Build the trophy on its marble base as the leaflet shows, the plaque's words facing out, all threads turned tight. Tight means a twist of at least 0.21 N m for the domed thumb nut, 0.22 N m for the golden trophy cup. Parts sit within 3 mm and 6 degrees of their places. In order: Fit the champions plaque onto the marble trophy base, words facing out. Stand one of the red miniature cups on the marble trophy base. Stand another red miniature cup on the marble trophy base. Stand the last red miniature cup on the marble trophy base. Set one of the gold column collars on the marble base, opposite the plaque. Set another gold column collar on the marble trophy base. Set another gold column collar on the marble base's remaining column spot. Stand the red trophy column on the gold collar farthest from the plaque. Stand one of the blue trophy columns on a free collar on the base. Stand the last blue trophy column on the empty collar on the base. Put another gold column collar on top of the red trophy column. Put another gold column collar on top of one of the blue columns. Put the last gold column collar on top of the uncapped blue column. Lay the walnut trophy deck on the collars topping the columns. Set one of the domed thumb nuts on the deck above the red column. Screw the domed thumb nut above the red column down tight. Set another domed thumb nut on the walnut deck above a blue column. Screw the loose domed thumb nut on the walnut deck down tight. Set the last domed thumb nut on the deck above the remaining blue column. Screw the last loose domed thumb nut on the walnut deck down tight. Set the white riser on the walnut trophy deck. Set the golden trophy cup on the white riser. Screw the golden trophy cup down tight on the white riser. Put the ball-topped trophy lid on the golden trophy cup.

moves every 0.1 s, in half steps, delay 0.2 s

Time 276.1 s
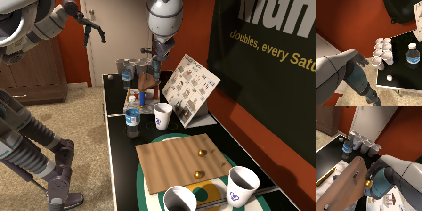C531 R500610519500600501497499600033t521531653i534584654m509585654e494467423 L392584595501600502431502427119t521514652i530370654m506370654e283589538

R498500501500496500500t500501500e504504495
R498500499500492500500t500504500i500497500m500496500e505504489
R501500496500498500500t500508500i500493500m500493500e508510486
R499504496500510500500t500510500i500490500m500490500
R499500502500534500500t500501500i500501500m500501500
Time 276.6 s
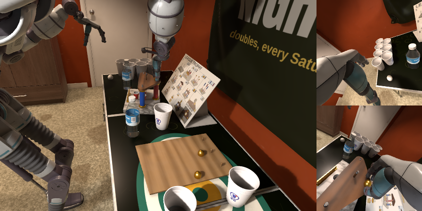C531 R500610519500600502494498600029t521533653i534583654m509583654e494467422 L392584595501600502431502427119t521514652i530370654m506370654e283588538

R497498503500556500500t501504498i499501499m500501499
R498500501500568500500t502511496i499500498m500500498
R501500498500568500500t502515496i499496499m500496498e540628408
R502498501502548499500t501508498i500499500m500498499
R501498504501522498500t501499500i500503501m500504501
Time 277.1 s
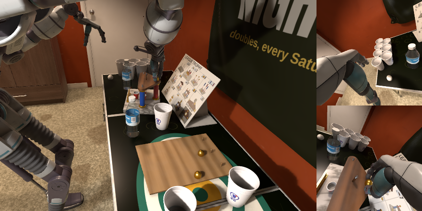C531 R499610518500600501535499594020t521538652i533579653m509579653e503484405 L392584594501600502431502428119t521514652i530370654m506370654e283588538

R501496504501504498500t501493501i500505501m500507502
R499500504500492500500t500493501i500506501
R500502500500474500500t500494501i500504501
R501502498500462500500t500497500
R502500499500472500500t500499500
